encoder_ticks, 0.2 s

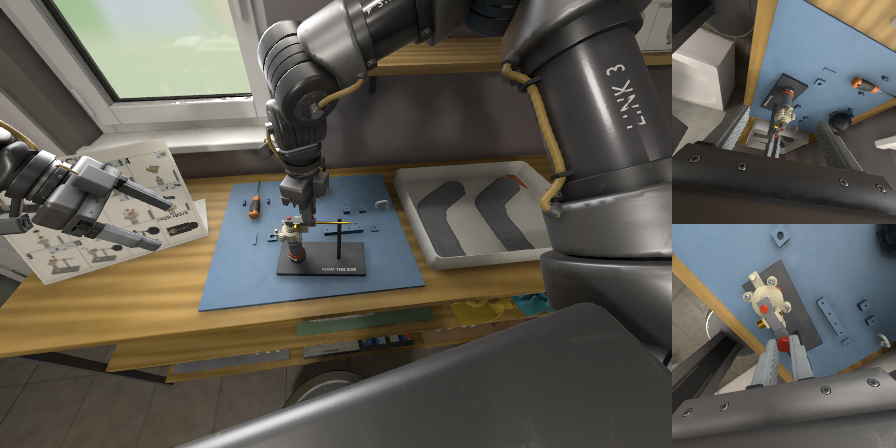R joints 127 5 -119 108 -56 27 -45, 473 -58 1034, 3 -1 -100, 83 -56 3, 16. L joints 107 54 -83 117 -69 31 77, 461 212 1100, 0 -56 -83, 100 0 0, 87. Torso joints 708. Base. Head -16 50. Camera 125 -21 1401, 62 -18 -76, -28 -96 0
3498,2110,696,3276,1411,2351,1539,16,3268,2665,1101,3385,1261,2398,2922,87,708,0,0,2048,1865,2612

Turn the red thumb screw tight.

3473,2121,736,3274,1364,2337,1854,0,3268,2665,1101,3385,1261,2399,2922,87,708,0,0,2048,1866,2612
